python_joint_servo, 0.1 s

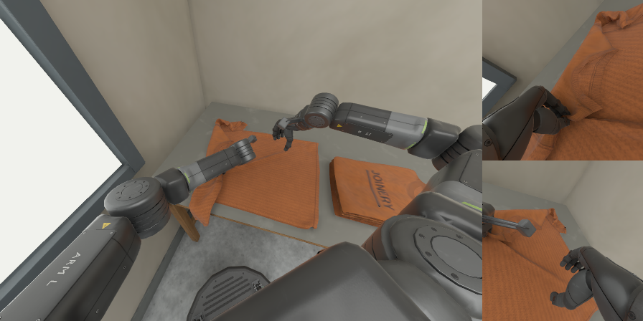R joints 82 83 -83 117 -117 59 -137, 448 -390 148, -1 0 -100, 100 -4 -1, 55, tips 15 12 124, 21 82 125, 4 82 125, -13 83 122, -28 85 110. L joints 73 -22 -94 49 37 -92 107, 509 -154 18, 2 2 -100, -85 -53 -3, 0, tips 14 -40 125, 23 -52 126, 5 -52 126, -12 -48 122, -28 -49 109. Torso joints 288. Base. Head -25 46. Camera 86 -38 576, 60 -29 -75, -42 -91 2
right.servo_j([1.439, 1.454, -1.452, 2.036, -2.038, 1.029, -2.394])
right.gripper.move(0.055)
right.move_thumb(0.015, 0.012, 0.124)
right.move_index(0.021, 0.082, 0.125)
right.move_middle(0.004, 0.082, 0.125)
right.move_ring(-0.013, 0.083, 0.122)
right.move_little(-0.028, 0.085, 0.110)
left.servo_j([1.271, -0.380, -1.642, 0.860, 0.640, -1.600, 1.873])
left.gripper.move(0.000)
left.move_thumb(0.014, -0.040, 0.125)
left.move_index(0.023, -0.052, 0.126)
left.move_middle(0.005, -0.052, 0.126)
left.move_ring(-0.012, -0.048, 0.122)
left.move_little(-0.028, -0.049, 0.109)
torso.move(0.288)
base.move(0.000, 0.000, 0.000)
head.move(-0.436, 0.804)

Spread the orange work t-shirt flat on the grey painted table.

right.gripper.move(0.056)
right.move_index(0.021, 0.083, 0.125)
right.move_little(-0.028, 0.086, 0.110)
left.servo_j([1.267, -0.381, -1.643, 0.856, 0.640, -1.597, 1.874])
left.move_thumb(0.019, -0.073, 0.109)
left.move_index(0.019, -0.033, 0.117)
left.move_middle(0.005, -0.042, 0.121)
left.move_little(-0.027, -0.049, 0.109)
head.move(-0.438, 0.804)
